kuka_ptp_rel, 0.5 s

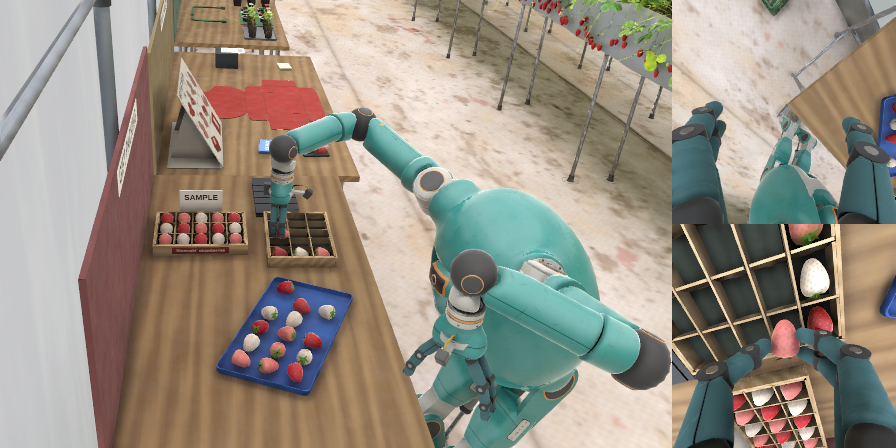R joints 83 101 -52 110 103 -90 -34, 445 -401 73, -1 0 -100, 39 92 0, 26, tips 0 -22 146, 12 21 146, -12 22 146. L joints 140 111 -87 111 -65 110 -21, 376 412 225, 0 0 -100, 59 -81 0, 126, tips 0 75 145, 12 -74 147, -12 -74 147. Torso joints 393. Camera 905 1157 1027, -32 -81 -50, -94 32 8

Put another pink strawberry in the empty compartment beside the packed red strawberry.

R: PTP_REL {A1 -2.24, A2 -0.72, A3 -0.95, A4 0.79, A5 -1.72, A6 2.94, A7 0.61}
R: GRIP(22.6)
